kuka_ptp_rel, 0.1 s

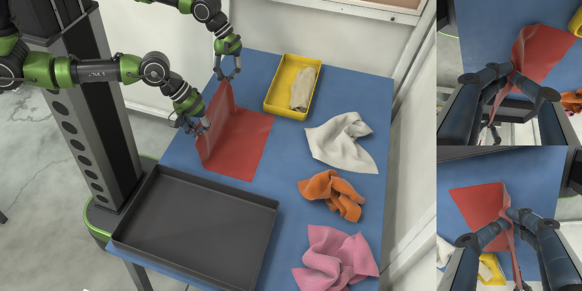R joints -28 -25 114 -20 -48 -139, 360 -94 150, 8 13 -99, -100 4 -7, 0, tips 0 -6 145, 12 3 146, -12 4 146. L joints -2 -29 115 6 -42 -163, 358 162 150, 8 -29 -95, 98 20 2, 0, tips 0 5 146, 12 -4 146, -12 -4 148. Torso joints 825. Base. Camera 678 -722 892, -24 61 -75, 93 37 0

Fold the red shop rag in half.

R: PTP_REL {A1 1.40, A2 2.44, A3 -2.00, A4 2.20, A5 -1.76, A6 -2.52}
L: PTP_REL {A1 0.13, A2 2.57, A3 -1.98, A4 -0.12, A5 -2.37, A6 -0.14}
